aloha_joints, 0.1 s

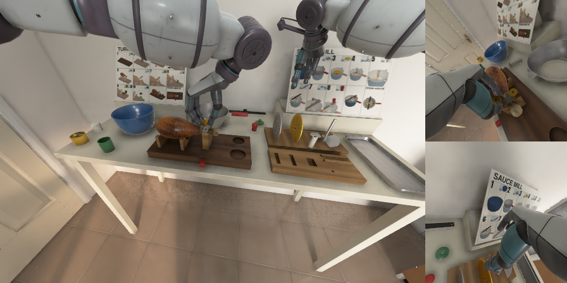R joints 147 45 -95 82 65 -99 81, 889 -369 242, -1 -1 -100, 64 -77 0, 59, tips 21 4 153, 21 112 155, 9 54 93. L joints 155 19 -107 101 96 -110 145, 706 25 157, -1 0 -100, -32 -95 0, 16, tips 22 -40 153, 33 -76 155, 9 -76 154. Torso joints 279. Base. Head 0 36. Camera 265 0 393, 80 0 -59, 0 -100 0
[2.709, 0.330, -1.875, 1.766, 1.673, -1.919, 2.534, 0.13, 0.022, -0.040, 0.153, 0.033, -0.076, 0.155, 0.009, -0.076, 0.154, 2.567, 0.789, -1.650, 1.433, 1.143, -1.731, 1.409, 0.49, 0.021, 0.004, 0.153, 0.021, 0.112, 0.155, 0.009, 0.054, 0.093, 0.279, 0.000, 0.000, 0.000, -0.001, 0.637]

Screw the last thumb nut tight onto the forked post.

[2.714, 0.322, -1.883, 1.778, 1.656, -1.921, 2.555, 0.01, 0.023, -0.049, 0.150, 0.033, -0.072, 0.153, 0.009, -0.072, 0.153, 2.566, 0.790, -1.650, 1.433, 1.143, -1.730, 1.409, 0.49, 0.022, 0.004, 0.153, 0.021, 0.112, 0.155, 0.009, 0.054, 0.092, 0.279, 0.000, 0.000, 0.000, 0.001, 0.637]
